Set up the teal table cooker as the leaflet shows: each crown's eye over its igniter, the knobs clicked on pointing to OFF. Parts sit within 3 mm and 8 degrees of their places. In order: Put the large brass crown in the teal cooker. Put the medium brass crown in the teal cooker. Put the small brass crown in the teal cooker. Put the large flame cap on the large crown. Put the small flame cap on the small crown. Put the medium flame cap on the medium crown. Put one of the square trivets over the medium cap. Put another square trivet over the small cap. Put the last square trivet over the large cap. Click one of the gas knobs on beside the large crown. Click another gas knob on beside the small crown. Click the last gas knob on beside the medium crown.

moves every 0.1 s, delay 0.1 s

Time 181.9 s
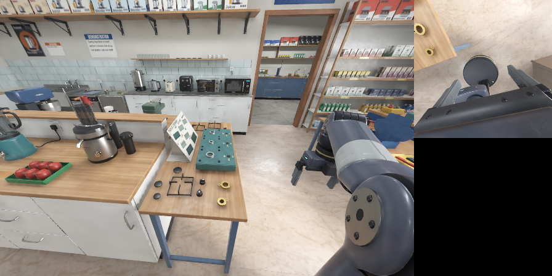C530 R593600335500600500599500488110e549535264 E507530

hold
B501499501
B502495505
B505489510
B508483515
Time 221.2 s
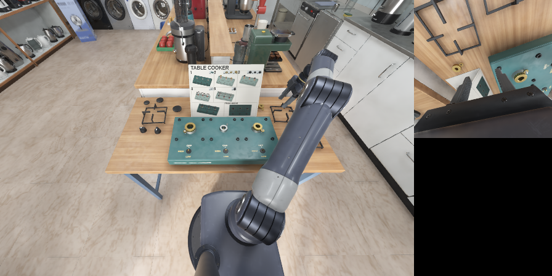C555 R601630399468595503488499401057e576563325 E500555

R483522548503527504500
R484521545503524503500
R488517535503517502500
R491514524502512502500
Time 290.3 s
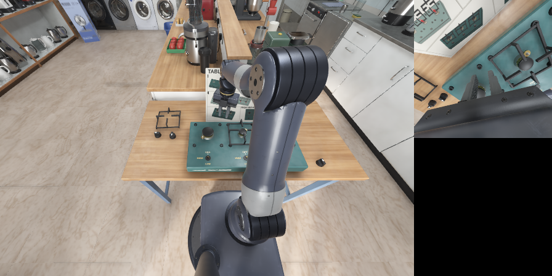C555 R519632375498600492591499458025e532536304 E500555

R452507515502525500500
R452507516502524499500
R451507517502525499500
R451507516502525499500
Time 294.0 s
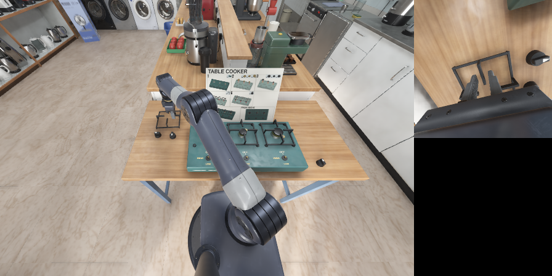C555 R450658399500600500506500400025e494576330 E500555

hold
hold
hold
hold
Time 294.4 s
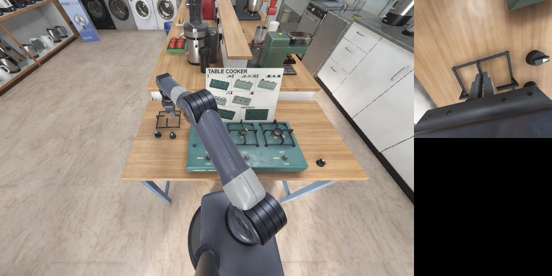C555 R450658399500600500506500400005e494576330 E500555

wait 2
R501490499
R501479499500499500500
R500464499500492501500
R501455498500484501500
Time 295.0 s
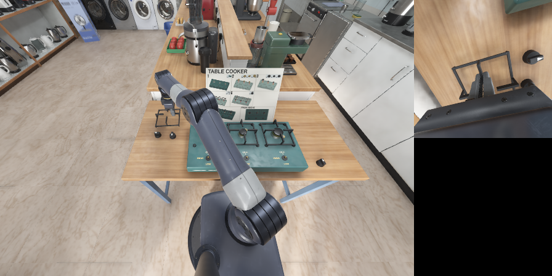C555 R450652399500600500508500400005e495575329 E500555

R506455496500481500500
R511460493501480500500
R522469486500477500500
R533476479500473500500
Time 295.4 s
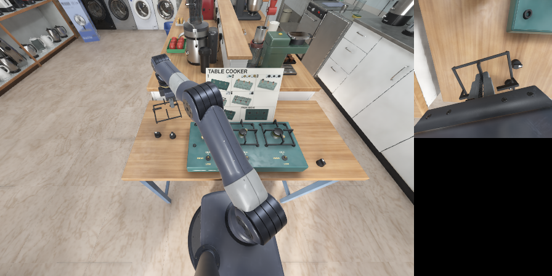C555 R453634397500600501537501407005e498567326 E500555

R542486474500470500500
R546492471500467500500
R547495470500465500500
R548496470499465500500
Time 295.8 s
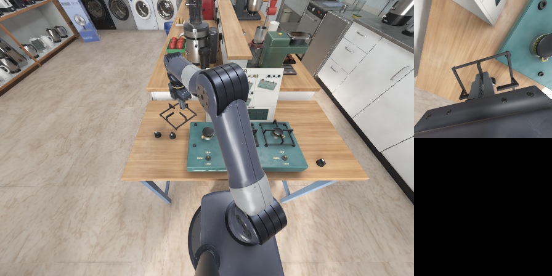C555 R471629386500600501576501435005e509549315 E500555

R549497470499467500500
R547497471500469499500
R545498472500473499500
R540500475499478500500
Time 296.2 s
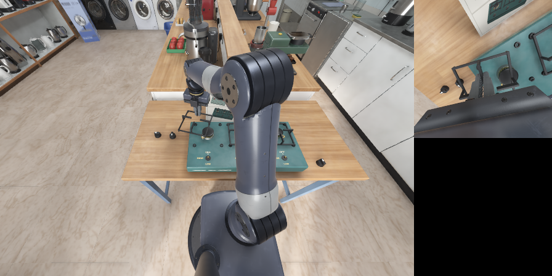C555 R492628373500600501598500479005e521537302 E500555

R528505483499484500500
R515510490500490500500
R507511496
R502507499
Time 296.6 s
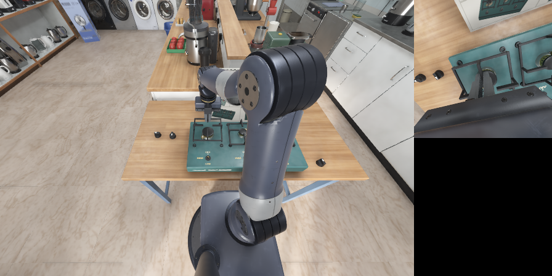C555 R502632366500600501600500500005e526533296 E500555

R501504499
R500502499
hold
hold
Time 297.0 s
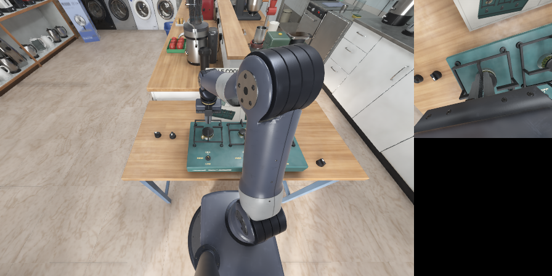C555 R502634366500600500600500500005e526533296 E500555

hold
R501499499
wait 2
R501500500
hold
R500499499499499500500
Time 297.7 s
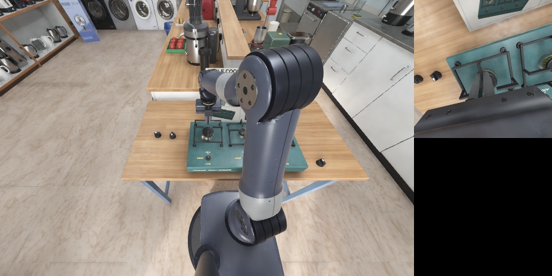C555 R502634367500600500600500500005e526533297 E500555

hold
hold
R501504500
R501509500499500499500
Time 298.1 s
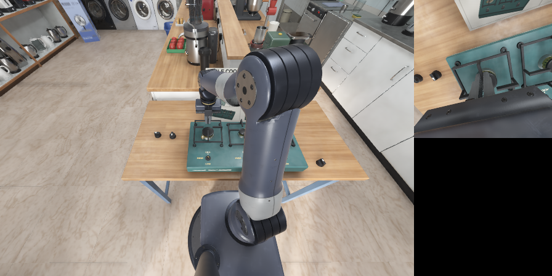C555 R502635367500600500600500501005e526533297 E500555

R501510499
R500508499
R500507499
R501506499
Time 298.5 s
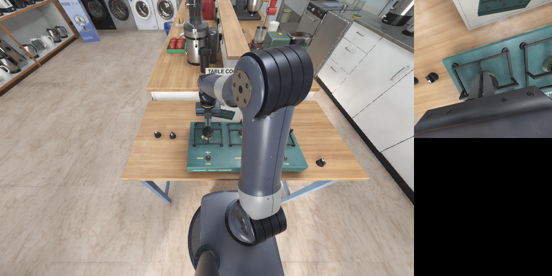C555 R502639367501600499600499501005e525534299 E500555

R501503499
hold
hold
R501500499500500500510
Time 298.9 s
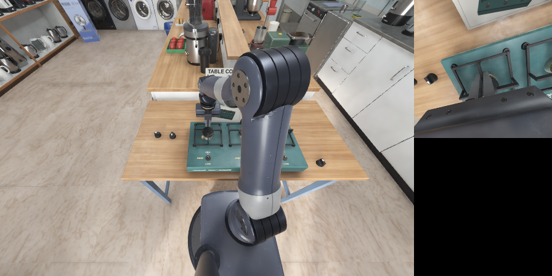C555 R502641367500600499600500501005e525535300 E500555

hold
hold
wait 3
R500490500500500500515
R500480500
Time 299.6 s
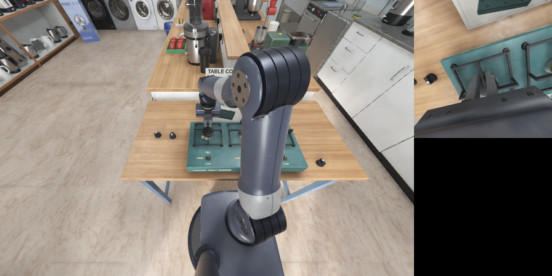C555 R502641366501600499600499501015e525535300 E500555

R498473499500499500500
R494475498
R481485499500499500500
R467498499500498500500
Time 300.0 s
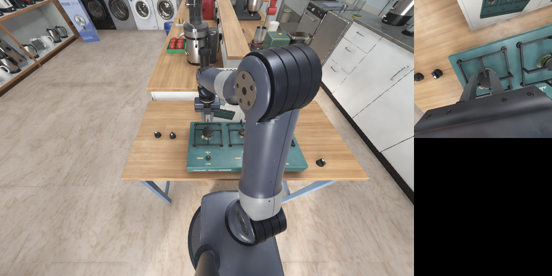C555 R500631367501600499600499502030e526533296 E500555

R456508499500497500500
R449513498500497501500
R446515498501497501500
R447515499501497501500
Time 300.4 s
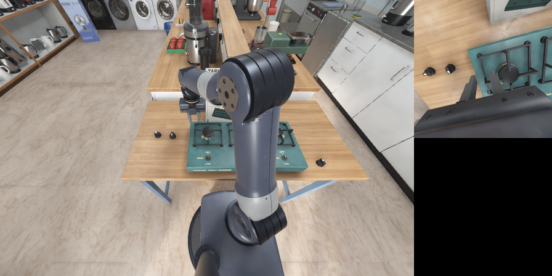C555 R482633366501600499600499505030e518536300 E500555

R447516499500497501500
R451516498500497501500
R460514498
R472511499
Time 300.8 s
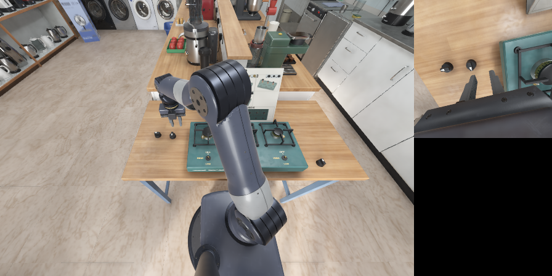C555 R459640366501600500600500510030e505544305 E500555

R486509500
R497507499
R501504499
hold
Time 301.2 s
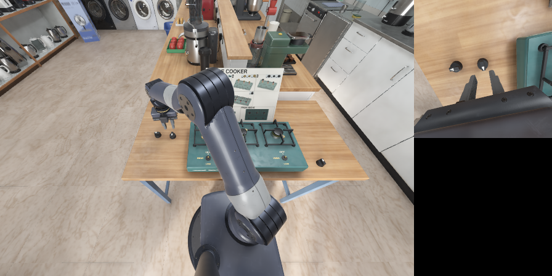C555 R451645366500600500599500510030e500548307 E500555

R501500500500499500500
hold
hold
hold
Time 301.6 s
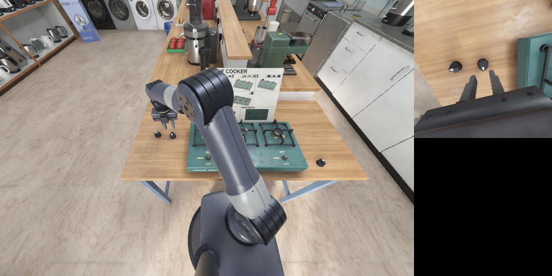C555 R451646366500600500599500511030e500548308 E500555

R501499499
R501500499
R501505500501501500500
R501512501501502500500
R501520501500502500500
R501525501500502501500
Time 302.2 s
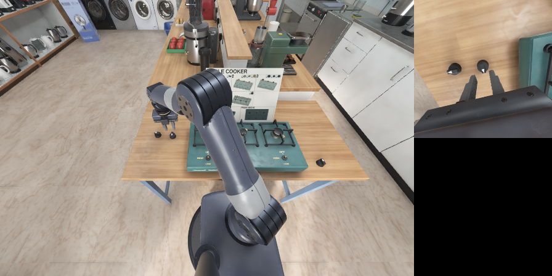C555 R451649366500600501600500509030e499549308 E500555

R501523500
R501518500
R501514499
R501510499
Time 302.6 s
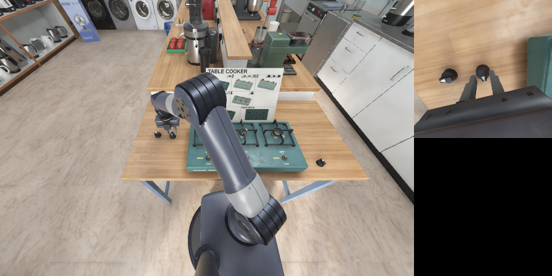C555 R451659366499600500600501508030e497553311 E500555

hold
R500500500
hold
hold
hold
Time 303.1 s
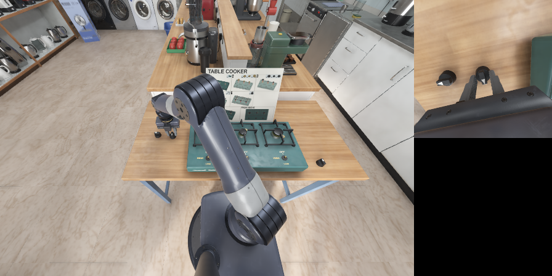C555 R451661366499600500600501508030e496554312 E500555

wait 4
R501499500500500500470
hold
R501499499
hold
hold
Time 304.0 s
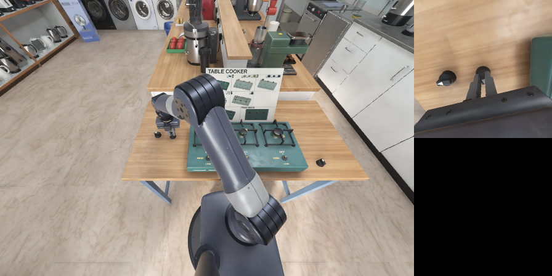C555 R451661366500600500600500508011e496554312 E500555

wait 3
R501490499
R501479499500498500500
R501469499500487500500
R502464499500477500500
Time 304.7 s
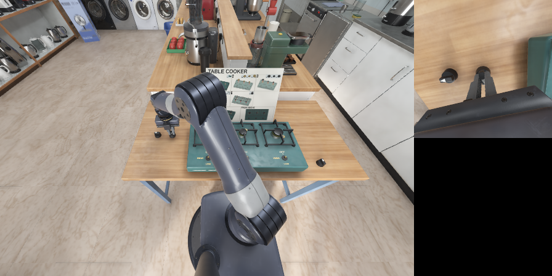C555 R451657366499600500600500509011e497552311 E500555

R505468495500474500500
R510476491500475500500
R516481485500471499500
R521484481500467499500
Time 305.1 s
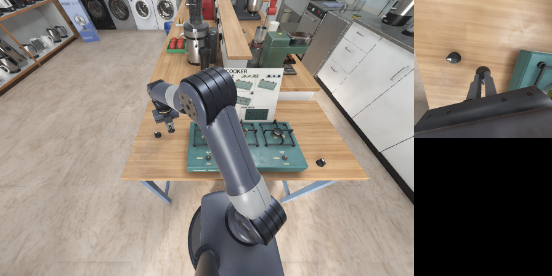C555 R453644365499600500590501545011e502546306 E500555

R524487478500464500500
R524490478500463500500
R524493478500463500500
R524494478500462500500
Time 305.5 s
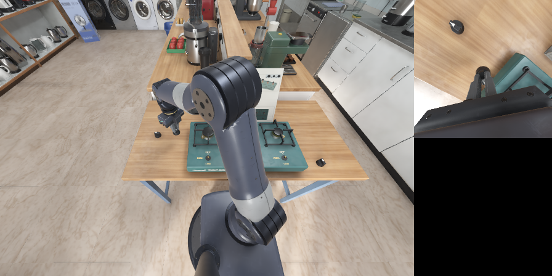C555 R462638356499600500555500584011e509538298 E500555

R524494479500462499500
R523494479500461499500
R523494479500461500500
R523494479500462500500
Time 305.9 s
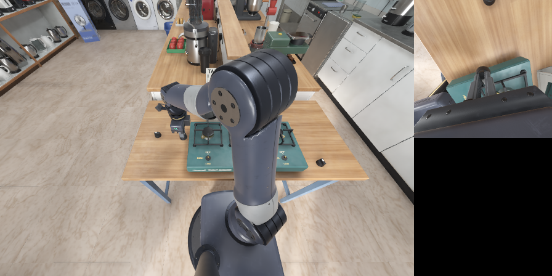C555 R472636347500600500499500600011e517532289 E500555

R524494479500463500500
R524494478500462500500
R524494478500461499500
R525494478501462499500
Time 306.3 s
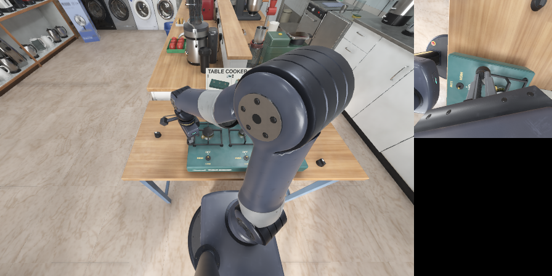C555 R482633337499600500445500583011e525528280 E500555

R526493476500462500500
R527493475500462500500
R528495475500465500500
R527497476500468499500
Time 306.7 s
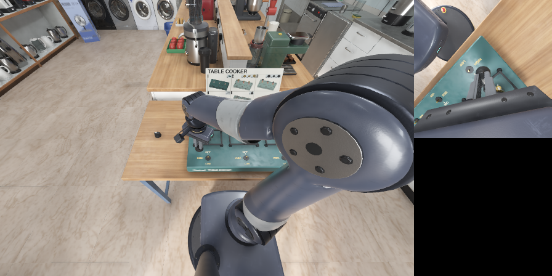C555 R493631327500600500408500539011e533525269 E500555

R520503482500475499500
R512509489500483500500
R506510495499491500500
R502508499
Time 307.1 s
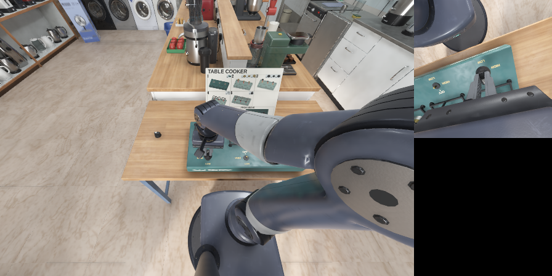C555 R502632319500600500400500502011e539525260 E500555

R501505500
R500502500
R500501500501500500500
hold
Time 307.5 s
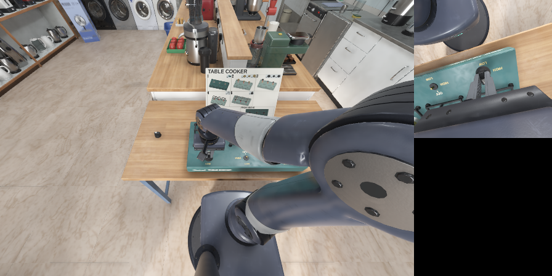C555 R502634319500600500400500499011e538525262 E500555

R501500500
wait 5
R500500500
hold
hold
R501500500
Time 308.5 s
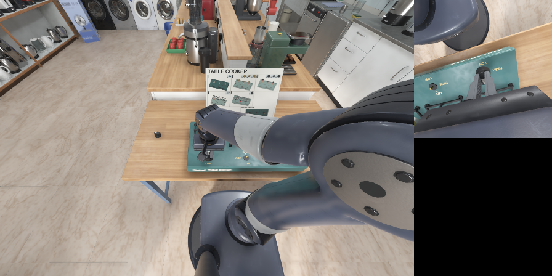C555 R502635319500600500400500499011e538525262 E500555

hold
R501502503
R500505506
R500508509499500500500
R500509509
R500509507
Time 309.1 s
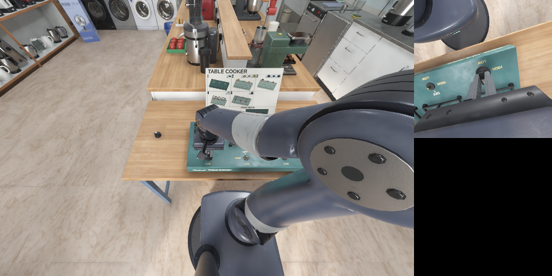C555 R502637321500600500400500499011e536525265 E500555

R500509503
R500508500
R500508499
R501507500
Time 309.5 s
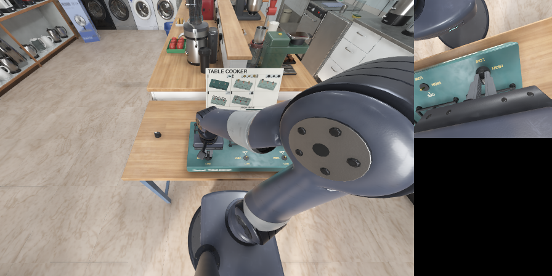C555 R502641323500600499400500499011e534525269 E500555

R501508500
R501507500
R501510500
R501510500
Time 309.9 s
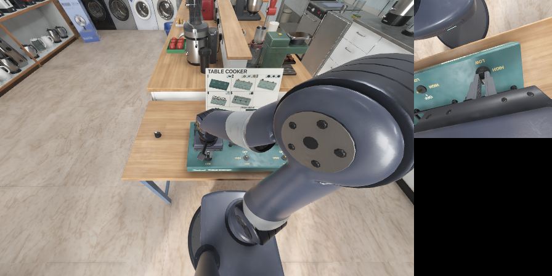C555 R502643323500600500400500499011e533526271 E500555

R501510500
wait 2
R501507500
R501504500
R501501500
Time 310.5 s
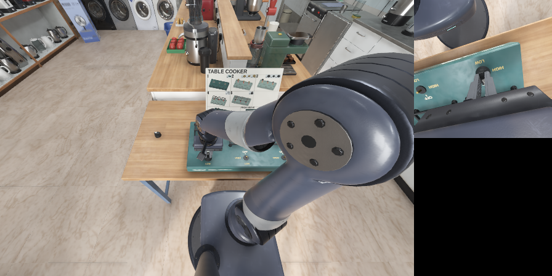C555 R502643323500600499400500499011e532526272 E500555

R501499500
R501498500
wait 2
R501498500500500500510
hold
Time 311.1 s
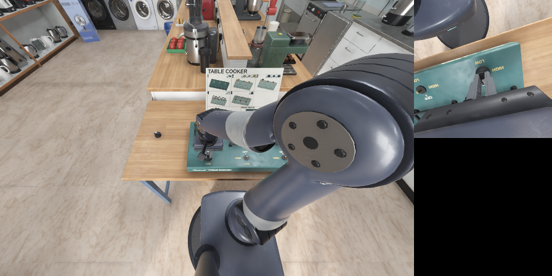C555 R502643323500600499400500499011e533525271 E500555

hold
hold
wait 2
R501492499500500500509
R500484500
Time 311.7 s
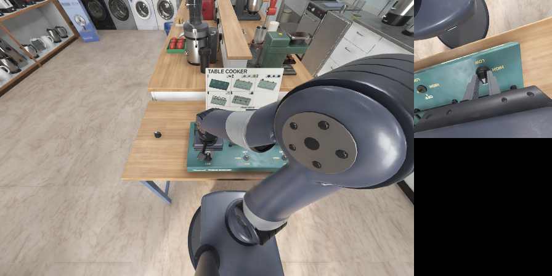C555 R502643323500600499400500499021e533525271 E500555

R495483503500504500500
R488488508500508500500
R476495515500513500500
R466500521500518500500
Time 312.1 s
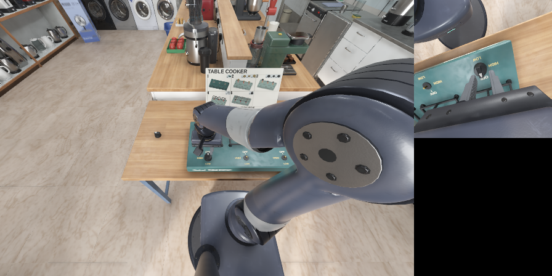C555 R499637325500600500400500505030e534525269 E500555

R460502525500523500500
R457503528500528501500
R455504528500530501500
R457504527500531501500
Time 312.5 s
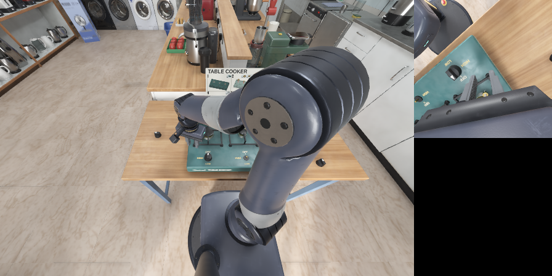C555 R482637335500600499408500539030e523528281 E500555

R457504527501532500500
R456504527501533500500
R456504527500533501500
R458503527500532501500
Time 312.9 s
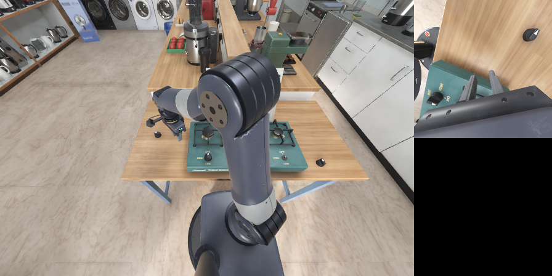C555 R462639347501600500437501577030e510536293 E500555

R458503527500530501500
R457504527501528501500
R459504526501525500500
R461504525500522500500
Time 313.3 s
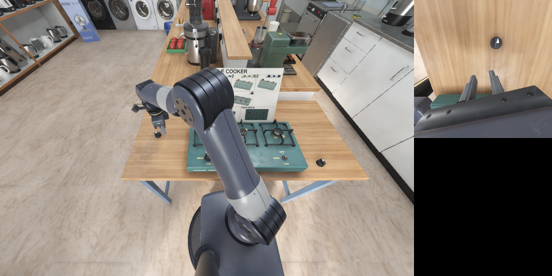C555 R443641359500600500477500597030e497547304 E500555

R471505518500516501500
R482506511501510501500
R492505505501505501500
R498504501
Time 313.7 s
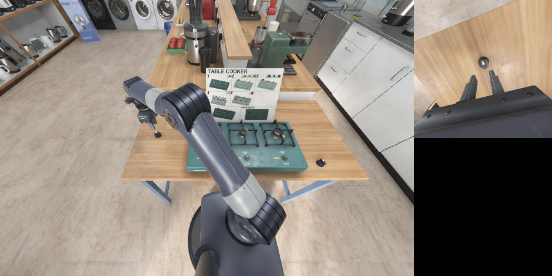C555 R430644368501600500503500600030e488560311 E500555

R501503500
hold
R501500499
hold
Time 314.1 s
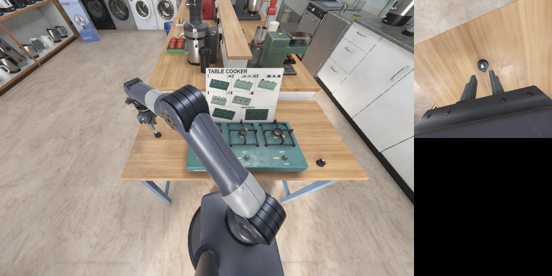C555 R429646368500600500505500600030e487561312 E500555

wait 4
R501498499
hold
hold
hold
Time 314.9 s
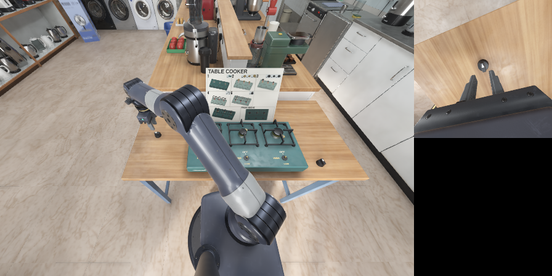C555 R429645368500600500504500600030e487560311 E500555

R501505499
R501512499
R501521499
R501525500
R501524500
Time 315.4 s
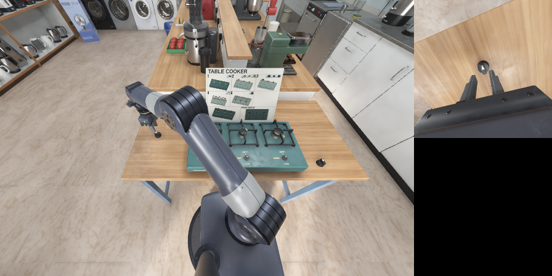C555 R429651368500600500504500600030e486562312 E500555

R501518500
R501513499
R501509499
R501504499
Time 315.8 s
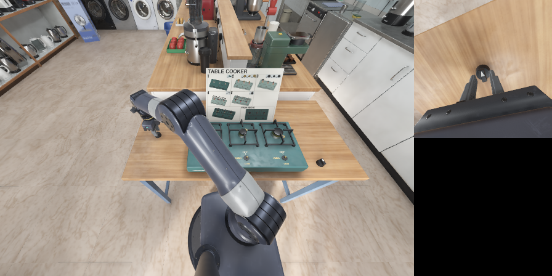C555 R429660368500600500504500600030e485565314 E500555

R501501499
hold
hold
R501499500500500500470
hold
